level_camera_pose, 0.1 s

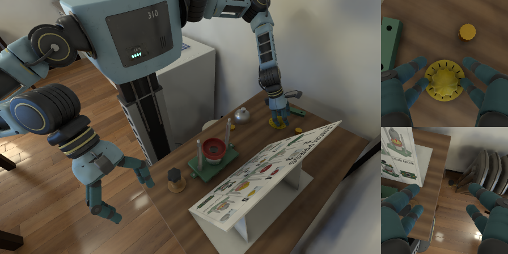R -155 359 145, 39 86 -32, -62 0 -78, 69, tips 19 -43 131, 19 42 131, -19 43 131, -19 -42 131. L 377 583 567, 42 88 -19, -42 0 -91, 50, tips 18 33 131, 19 -33 131, -19 -33 131, -19 33 131. Base. Camera 620, -5 73 68, 100 7 0
R461590286539586468438500422069t500500500i500500500m500500500r500500500 L594646392542588481458500409050t500500500i500500500m500500500r500500500 B500500500

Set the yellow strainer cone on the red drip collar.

Ri500501500r500499500 L595646392543588481458500409051t500501500i500499500m500499500r500501500
